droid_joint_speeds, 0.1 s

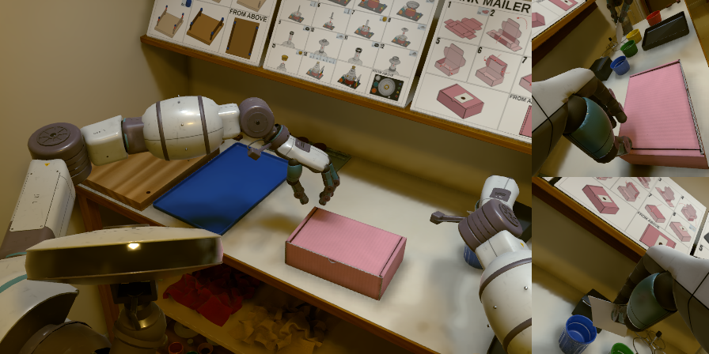R joints 123 64 -76 106 39 -51 56, 905 -334 1039, 54 1 -84, 84 2 54, 0, tips 21 46 153, 26 62 154, 9 56 80. L joints 133 43 -90 91 109 -51 -19, 839 70 965, 6 -12 -99, -46 88 -14, 25, tips 22 -35 153, 29 -80 155, 6 -81 154. Torso joints 280. Base. Camera -223 -468 1852, 69 44 -57, 54 -84 0

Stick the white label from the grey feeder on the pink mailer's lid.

[-0.04, -0.14, 0.06, 0.25, 0.12, -0.14, -0.05, 1.00, 0.000, 0.000, 0.000, 0.000, 0.000, 0.000, 0.000, 0.000, 0.000, 0.00, 0.00, 0.00, 0.00, 0.00, 0.00, -0.01, 0.79, 0.000, 0.000, 0.000, 0.000, 0.000, 0.000, 0.000, 0.000, 0.000, 0.000, 0.000, 0.000, 0.00]
